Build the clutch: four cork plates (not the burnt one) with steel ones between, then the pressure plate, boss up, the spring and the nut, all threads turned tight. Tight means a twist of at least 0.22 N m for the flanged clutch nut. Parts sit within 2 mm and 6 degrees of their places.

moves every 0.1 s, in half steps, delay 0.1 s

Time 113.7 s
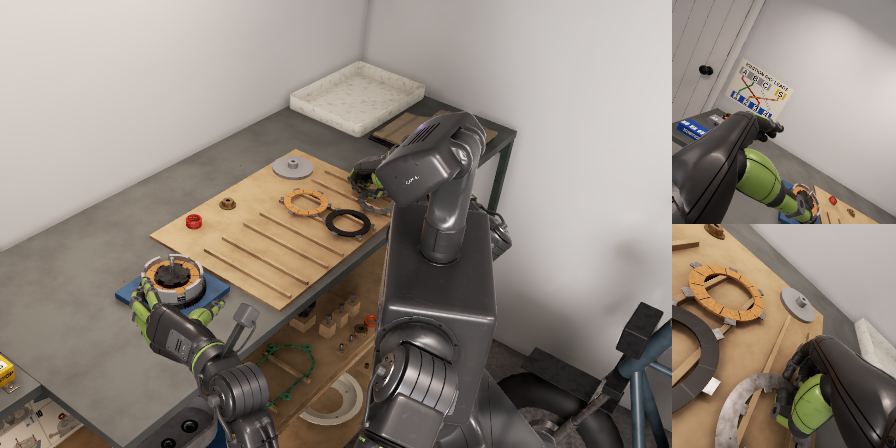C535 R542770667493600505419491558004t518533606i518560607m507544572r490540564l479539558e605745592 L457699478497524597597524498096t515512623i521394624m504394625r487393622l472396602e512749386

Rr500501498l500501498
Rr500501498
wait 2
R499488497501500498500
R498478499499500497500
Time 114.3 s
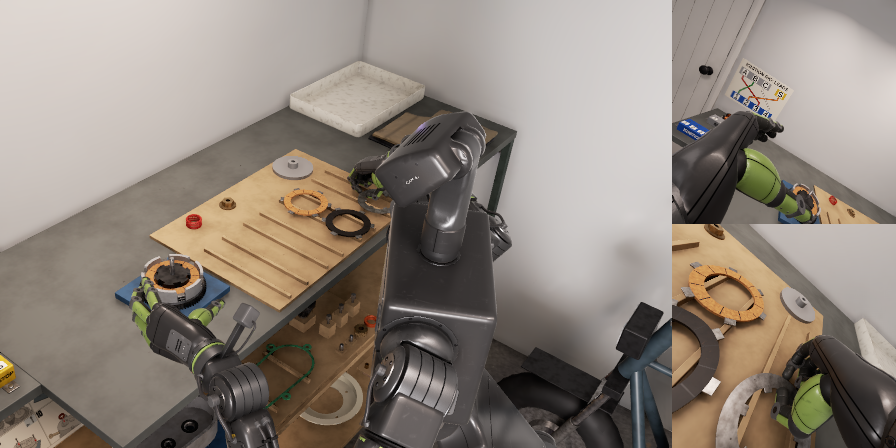C535 R543770667493600505419491558003t518533606i518560607m507544570r490541562l479540556e605745592 L457699478497523597597524498096t515512623i521394624m504394625r487393622l472396602e512749386

R496470500496500494500
R496468500493500491500
R496472498492500488500
R496480498493502491500
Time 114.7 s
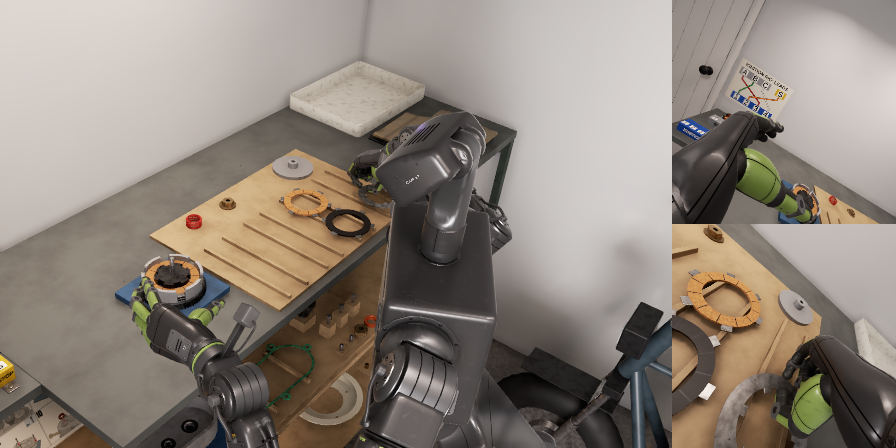C535 R542765667498600502419498558003t518533606i518560607m507544570r490541562l479540556e605740597 L457699478497524597597524498096t515512623i521394624m504394625r487393622l472396602e512749386

R498488499
hold
hold
hold
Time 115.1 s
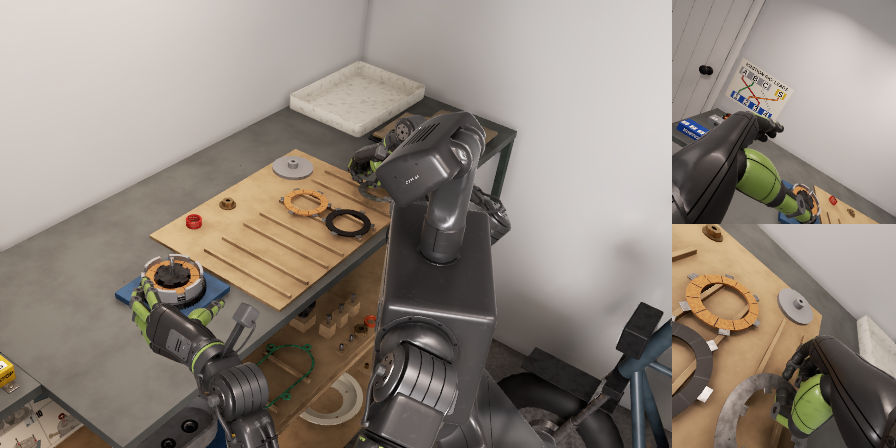C535 R542763667501600499419501559003t518533606i518560607m507544570r490541562l479540556e605739598 L457699478497524597597524498096t515512623i521394624m504394625r487393622l472396602e512749386

R494482493
R489462489501498498500
R476440479503498499500
R459428468506500502500
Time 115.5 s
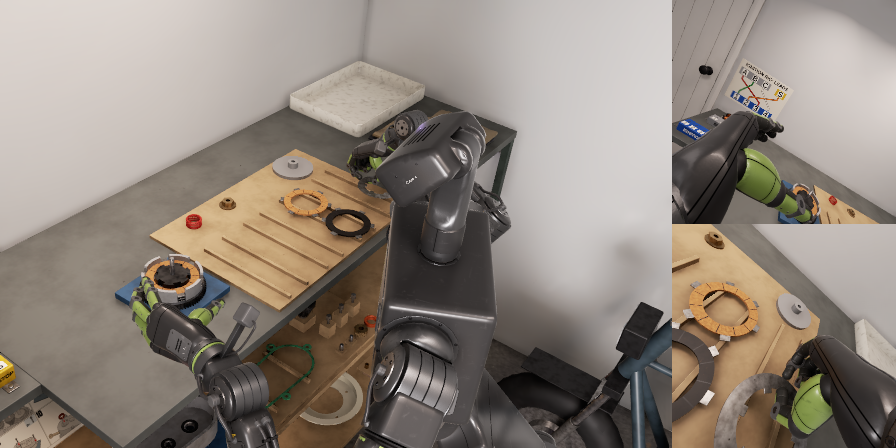C535 R540756665501600500419501558003t518533606i519560607m507544570r490541562l479540556e604737600 L457699478497524597597524498096t515512623i521394624m504394625r487393622l472396602e512749386

R443430455511500509500
R429442445515500515500
R423452440517500518500
R420456437518500518500
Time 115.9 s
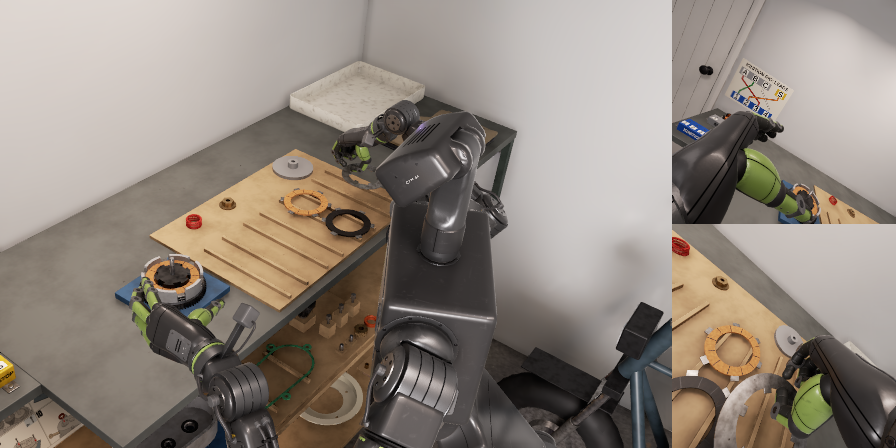C535 R526743655492599511420487558003t518533606i519560607m507544570r490541562l479540556e602738601 L457699478496524597597524498096t515512623i521394624m504394625r487393622l472396602e512749386

R421458435519500516500e487508505
R420458437521500517500e485502511
R420458437520500519500
R420458437518500518500
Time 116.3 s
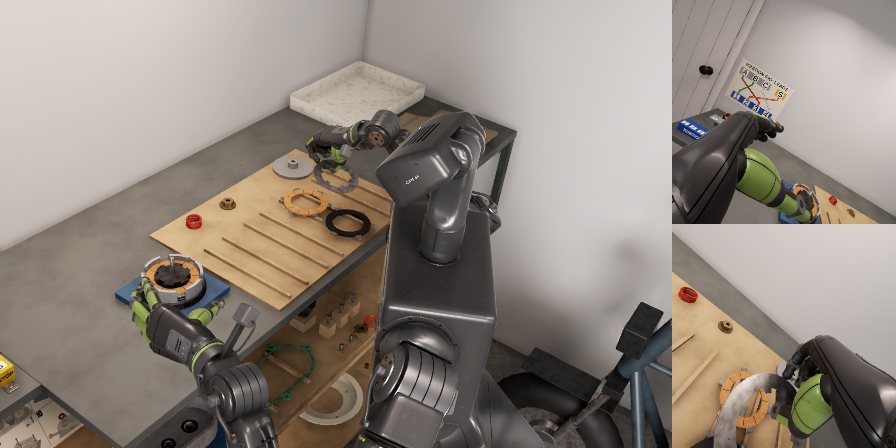C535 R508734641479594526423467555003t518533606i519560607m507544570r490541562l479540556e598739603 L457699478497524597597524498096t515512623i521394624m504394625r487393622l472396602e512749386

R420460437517500516500
R420464437517500516500
R421470435513500512500
R418476432507498505500e430432566
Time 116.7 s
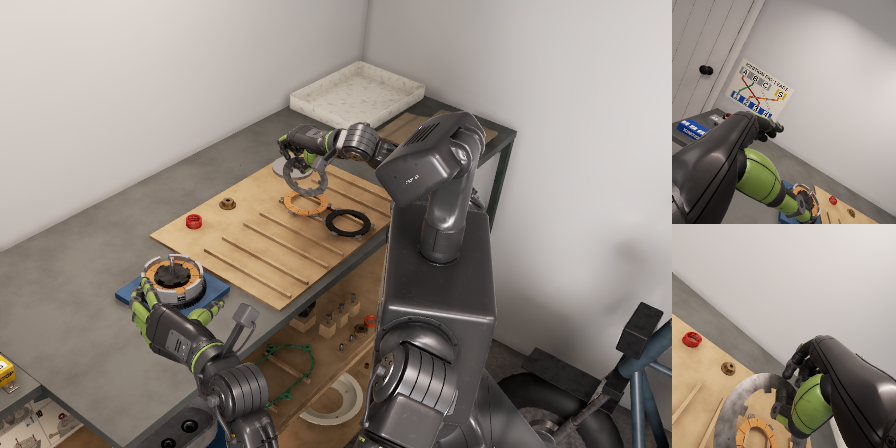C535 R490727628469587537427453550003t518533606i519560607m507544570r490541562l479540556e588734612 L457699478497524597597524498096t515512623i521394624m504394625r487393622l472396602e512749386

R417486429501498498500t500503498i500497500m500500499e418400573
R417496429496500494500e404370567
R420504431490500487500
R426512433484502481500
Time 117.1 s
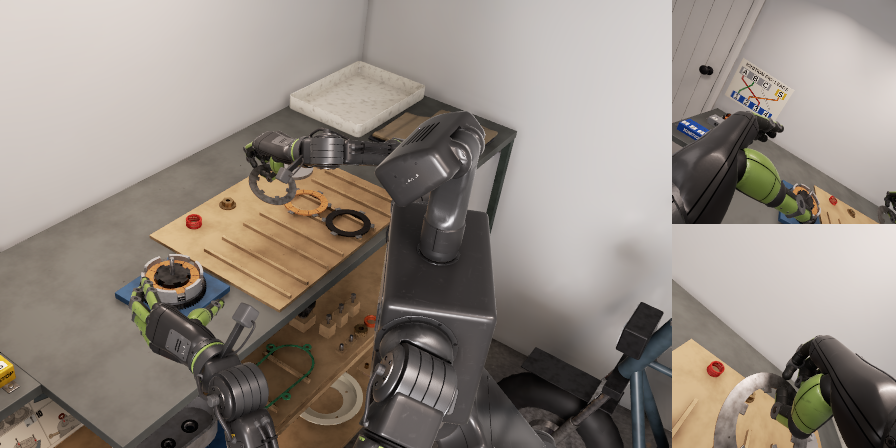C535 R472726613473590535425457550003t518533606i518559608m507544569r490541562l479540556e567707626 L457699478496524597597524498096t515512623i521394624m504394625r487393622l472396602e512749386

R428518434479502476500e382334497
R427522431476500473500e381370475
R426526429475500472500
R427526431475500472500
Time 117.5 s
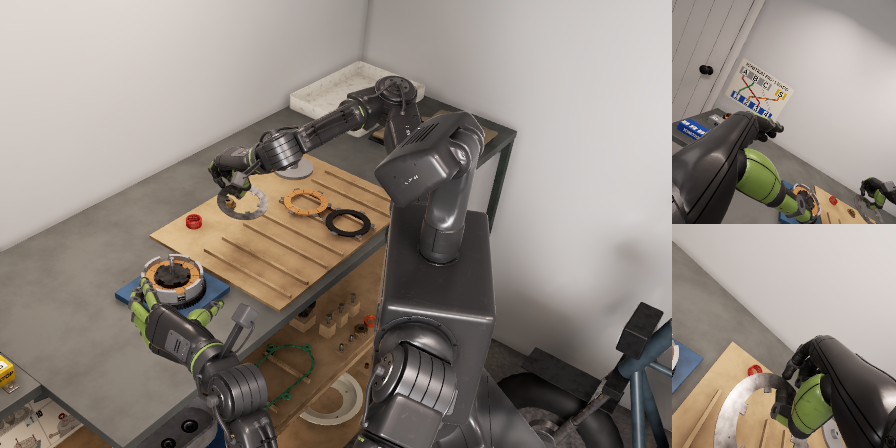C535 R457732598492598520420482557003t518533606i518559608m507544569r490541562l479540556e541676621 L457699478497523597597524498096t515512623i521394624m504394625r487393622l472396602e512749386

R428526432474500474500
R428526432474500474500
R428528434475500472500
R430528434476498473500
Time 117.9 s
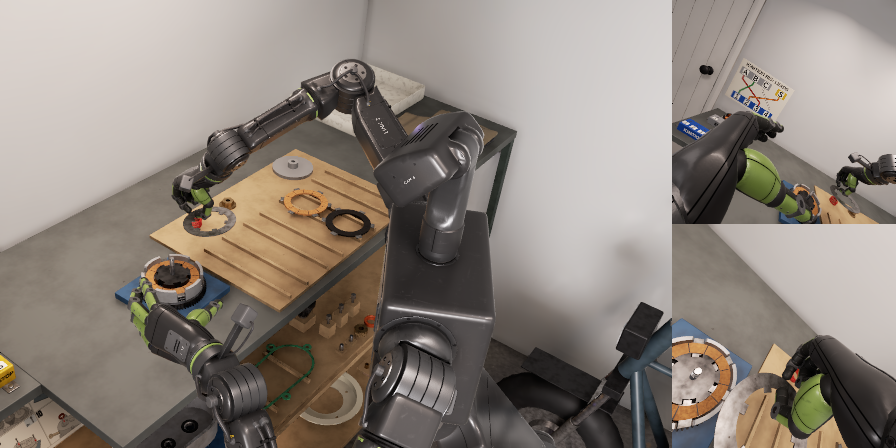C535 R442739582514599501419510558003t518533606i518559608m507544569r490541562l479540556e518668609 L457699478497524597597524498096t515512623i521394624m504394625r487393622l472396602e512749386

R434532439479500478500e414522446
R443538444482500482500
R461540463489500489500
R478532480495500496500
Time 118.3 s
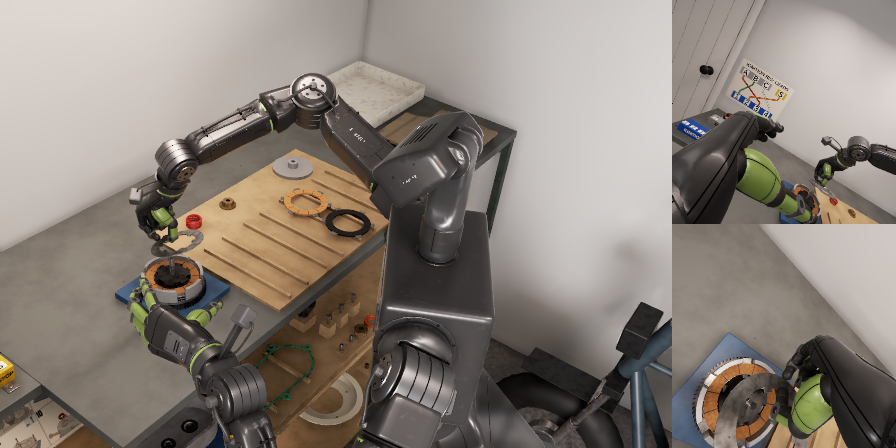C535 R430747569528595489422529555003t518533606i518559608m507544569r490541562l479540556e502674597 L456700478497523597597523498096t515512623i521394624m504394625r487393622l472396602e512749386

R492516493
hold
hold
hold
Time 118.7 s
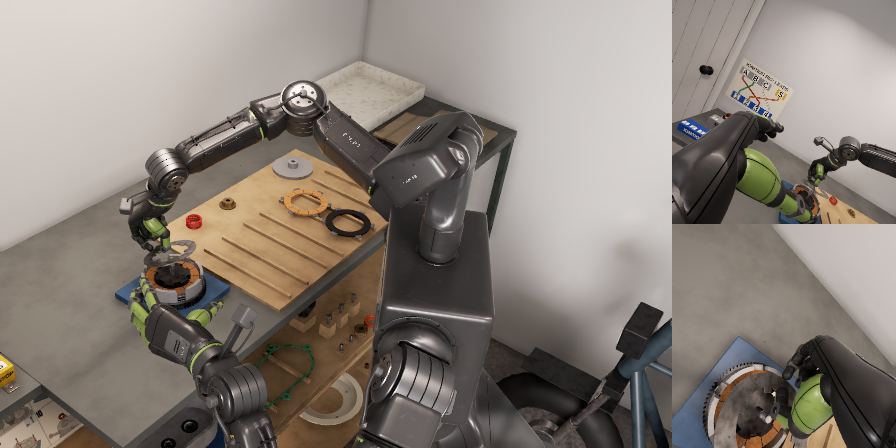C535 R429750568528595488422530554003t518533606i518559608m507544569r490541562l479540556e500675596 L457699478497523597597524498096t515512623i521394624m504394625r487393622l472396602e512749386

hold
R502498501
R504498502
R505500504
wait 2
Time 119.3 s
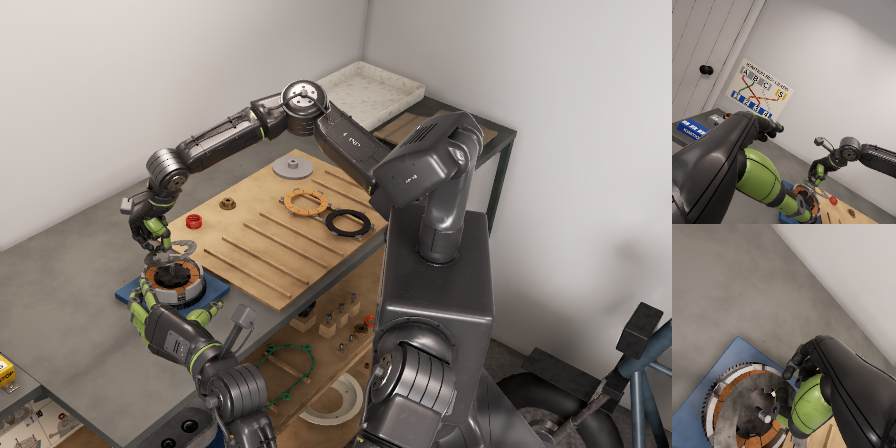C535 R429750569528595488422530554003t518533606i518559608m507544569r490541562l479540556e500675597 L457699478497523597597524498096t515512623i521394624m504394625r487393622l472396602e512749386

hold
R502510501499500502500
R502522501
R503528503497498501500e495504496
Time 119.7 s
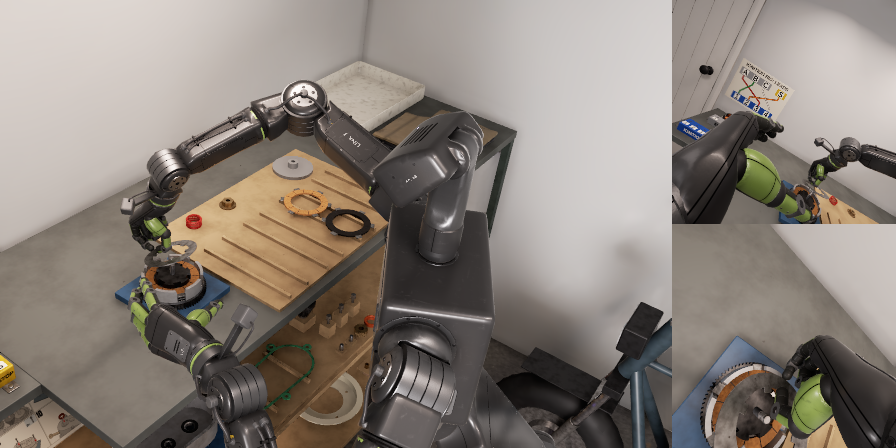C535 R429752569528595488421530554003t518533606i518559608m507544569r490541562l479540556e500676597 L457699478497523597597524498096t515512623i521394624m504394625r487393622l472396602e512749386

R501526503497498503500e496498494
R499514502e497500497
Re497500497
R502498501
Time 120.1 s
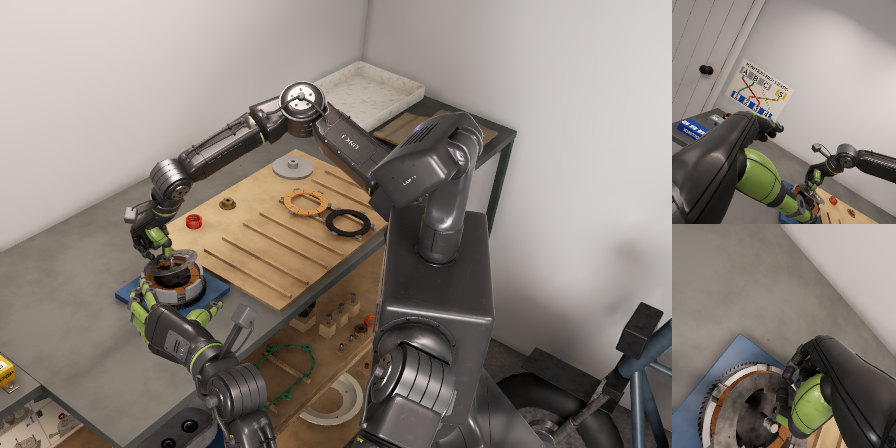C535 R428757569527596487421529553003t518533606i518559608m507544569r490541562l479540556e500676596 L457699478497523597597524498096t515512623i521394624m504394625r487393622l472396602e512749386

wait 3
R502496501
Ri501496498
R502496501
hold
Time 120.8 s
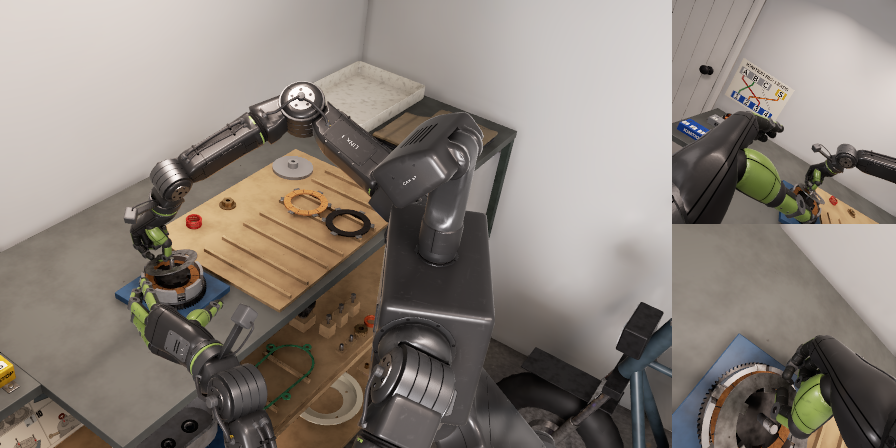C535 R428757569526596487421529553003t518533607i518559608m507544569r490541562l479540556e500676596 L457699478497523597597524498096t515512623i521394624m504394625r487393622l472396602e511749386

hold
R502498501t500502499i500498499
Rt499500500i500499500
R502498501t500498500i500502500
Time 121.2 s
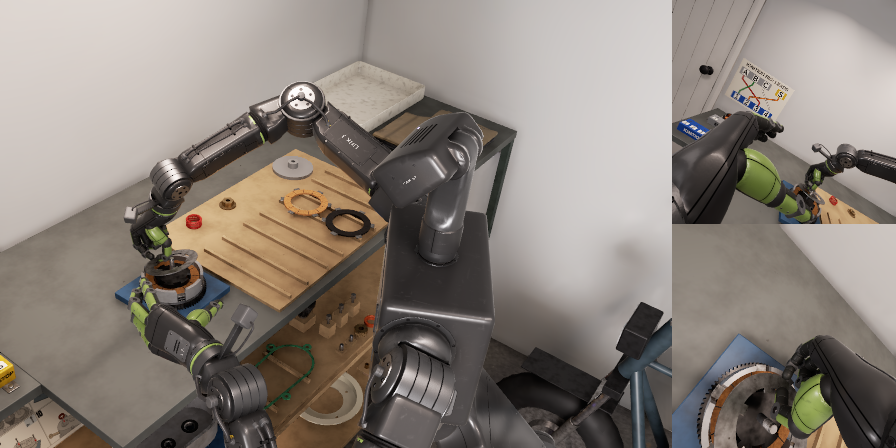C535 R428757570526596487421529553003t518533607i518559608m507544569r490541562l479540556e500676596 L457699478497523597597524498096t515512623i521394624m504394625r487393622l472396602e511749386

R499498502t500496501i500504500
R497498503t501498499i500502500
R497498503t500496500i499506500m500500501r500500501l500500501
R498498504t500495499i499507500m500500503r500500502l500500502
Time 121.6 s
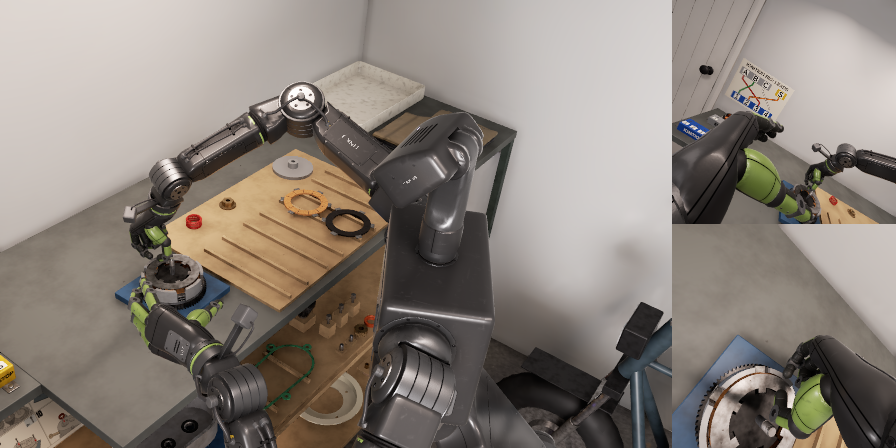C535 R428757570526596487421529553008t518530607i518562608m507544569r490541562l479540556e500676596 L457699478497523597597524498096t515512623i521394624m504394625r487393622l472396602e511749386

R498496504t499495500m500500504l500499503
R498496504t499496500i499505500m500500504r500500502
R498498504r500500502
R500498504
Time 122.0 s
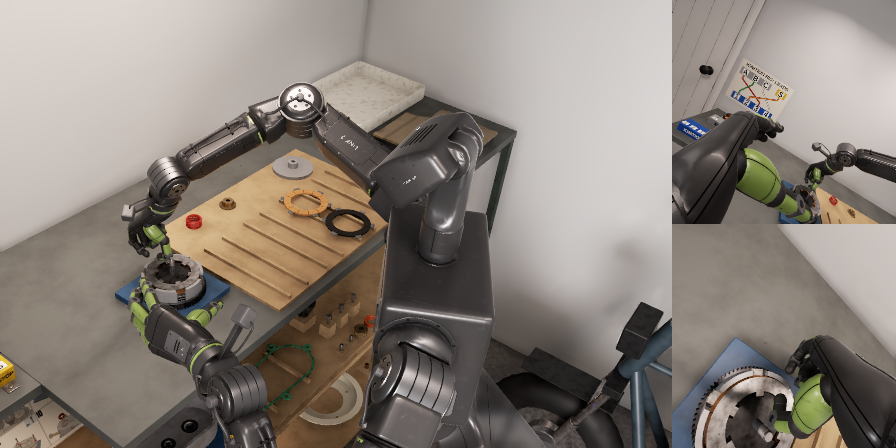C535 R427756571527595487421529553017t517524607i517570608m507543573r490541564l478539559e499676596 L457699478497523597597524498096t515512623i521394624m504394625r487393622l472396602e511749386

Rt500499500r500499501l500500501
Rr500499501
hold
hold
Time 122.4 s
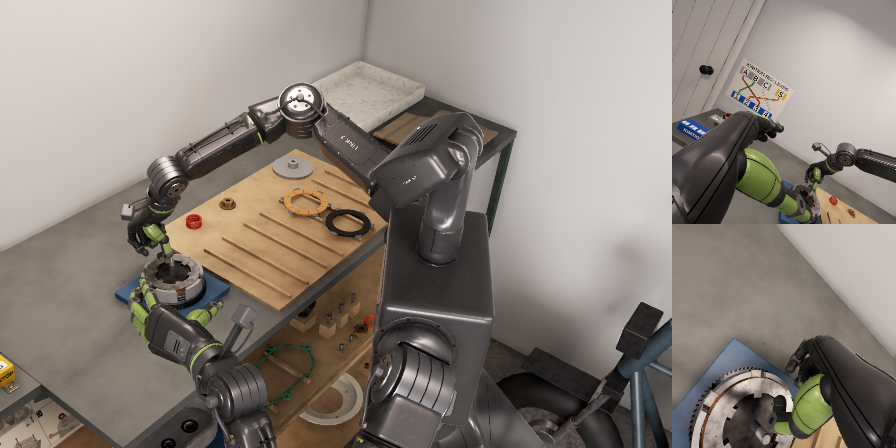C535 R427756571527595487421529553019t517523607i517571608m507543574r490540566l478539560e500676596 L457699478497523597597524498096t515512623i521394624m504394625r487393622l472396602e511749386

Rl501500500
hold
hold
hold
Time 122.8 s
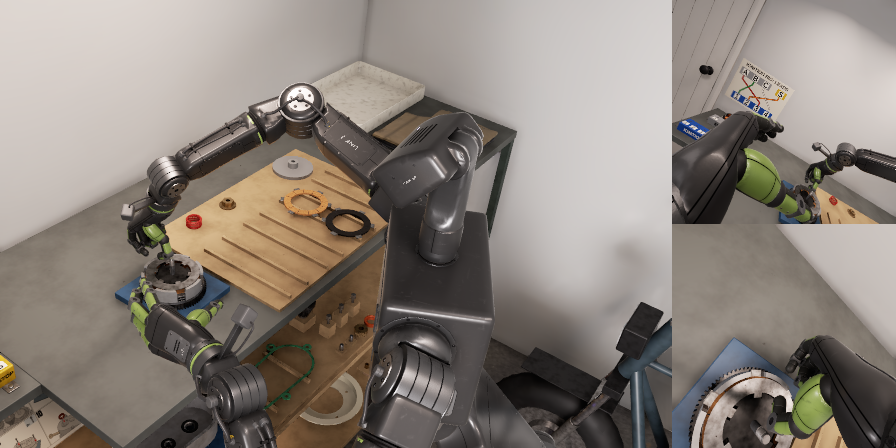C535 R427756571527596487421529553019t517523607i517571608m507543574r490540566l479539560e500676596 L457699478497523597597524498096t515512623i521394624m504394625r487393622l472396602e511749386

R499480497
R500464496503500503500
R506454490508500512500
R514454486511500522500
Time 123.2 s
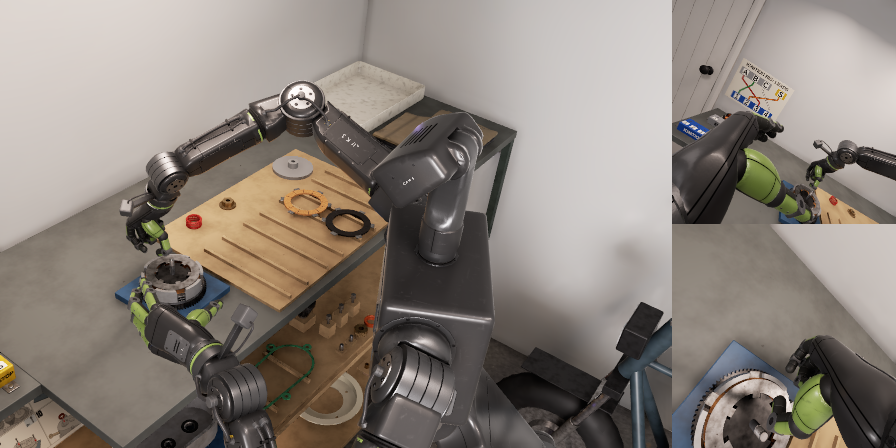C535 R426752571525596488420527554019t517523607i517571608m507543574r490540566l479539560e501672596 L457699478497523597597523498096t515512623i521394624m504394625r487393622l472396602e511749386

R517458485513502527500
R518466483515502528500
R512474486512500522500
R509482489507500516500
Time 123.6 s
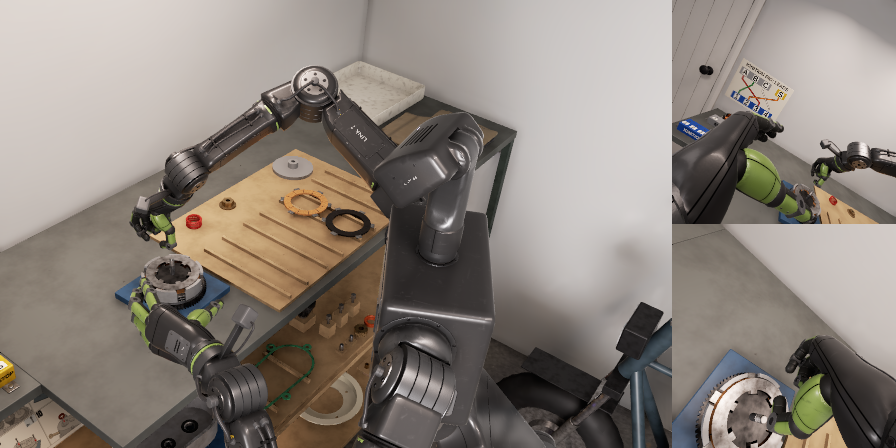C535 R429744568505600498417506556019t517523607i517571608m507543574r490540566l479539560e506665597 L457699478497523597597524498096t515512623i521394624m504394625r487393622l472396602e511749386

R506490496503500508500
hold
R502498501
hold
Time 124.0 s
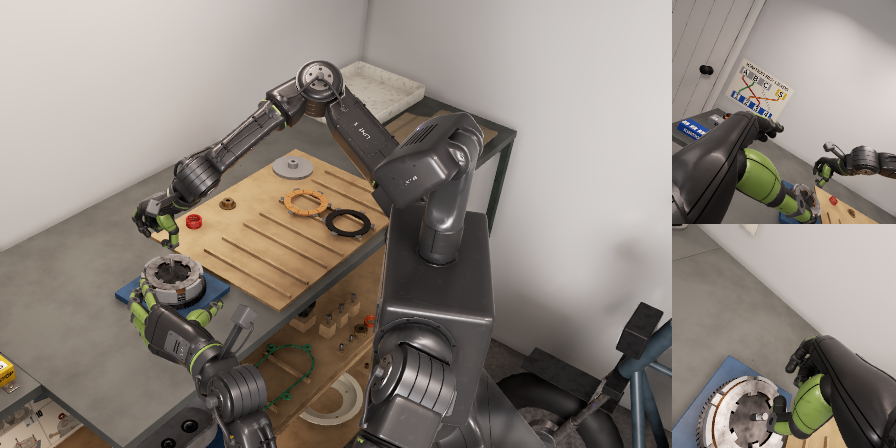C535 R429742567500600500417500556019t517523607i517571608m507543574r490540566l479539560e507664597 L457699478497523597597524498096t515512623i521394624m504394625r487393622l472396602e511749386

Ri500501500
Rt513507503i500508503m499500506r500500501
Rt536525500i500531509m498510532r499500517l500499506
Rt548544489i502558499m497553551r496527549l496507528
Rt537558475i506559487m498597530r491579547l487539544
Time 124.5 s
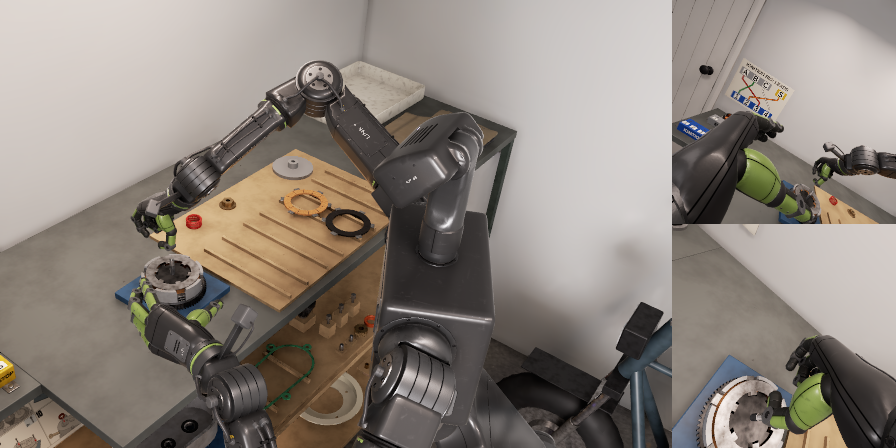C535 R429742567500600500417500556017t541535610i516590616m505546594r490538576l479538563e507664597 L457699478497523597597524498096t515512623i521394624m504394625r487393622l472396602e511749386

Rt509559466i508537484m500599496r493599517l479576524
Rt491542473i508517487r496576488l483576498
Rt495519483i505504496m501513491l494544486
Rt495503500i499491509m500492506r500509492l500509493
